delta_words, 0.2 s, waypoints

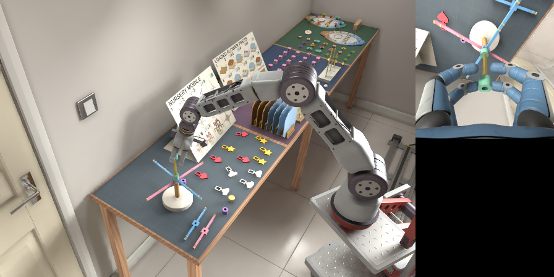R -113 1014 1080, -25 97 6, -22 0 -98, 18, tips 18 -17 131, 18 17 131, -18 18 131, -18 -18 131. Base. Camera 2047, 0 64 76, 100 0 0

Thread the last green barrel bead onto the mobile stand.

R down 10 tipaway 0 open 1t500500500i500500500m500495499r500505498 B500500500
